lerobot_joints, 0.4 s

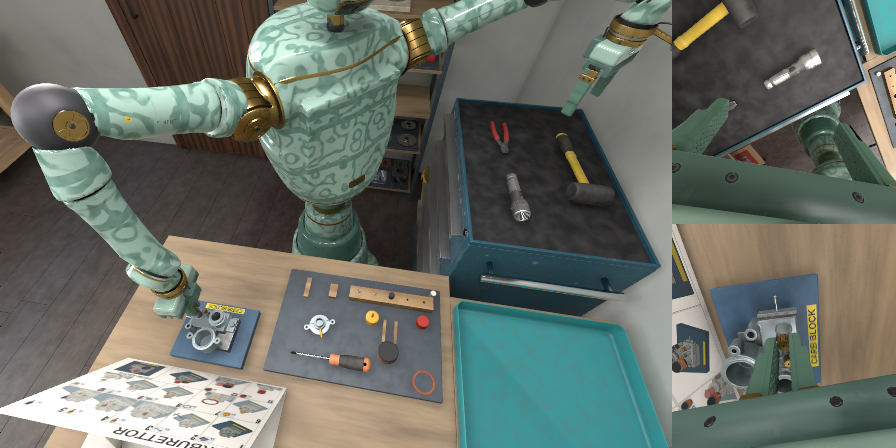R joints -14 122 -55 118 105 -14 141, 178 -541 115, -1 0 -100, -75 66 1, 12. L joints 138 54 -114 87 161 -130 77, 458 361 476, 0 0 -100, 0 -100 0, 110. Torso joints 394. Base. Camera 637 -446 867, -48 36 -80, 60 80 0
{"right_j1.pos": -14.4, "right_j2.pos": 121.5, "right_j3.pos": -54.6, "right_j4.pos": 118.0, "right_j5.pos": 104.9, "right_j6.pos": -14.1, "right_j7.pos": 141.5, "right_grip.pos": 11, "left_j1.pos": 138.3, "left_j2.pos": 54.2, "left_j3.pos": -114.5, "left_j4.pos": 87.4, "left_j5.pos": 160.5, "left_j6.pos": -129.5, "left_j7.pos": 77.3, "left_grip.pos": 100, "t1.pos": 394.4, "forward.pos": 0.0, "left.pos": 0.0, "turn_left.pos": 0.0}

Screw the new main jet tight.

{"right_j1.pos": -14.0, "right_j2.pos": 121.4, "right_j3.pos": -54.9, "right_j4.pos": 118.0, "right_j5.pos": 105.0, "right_j6.pos": -14.3, "right_j7.pos": 140.7, "right_grip.pos": 25, "left_j1.pos": 138.2, "left_j2.pos": 54.2, "left_j3.pos": -114.4, "left_j4.pos": 87.3, "left_j5.pos": 160.5, "left_j6.pos": -129.5, "left_j7.pos": 77.3, "left_grip.pos": 100, "t1.pos": 394.5, "forward.pos": 0.0, "left.pos": 0.0, "turn_left.pos": 0.0}
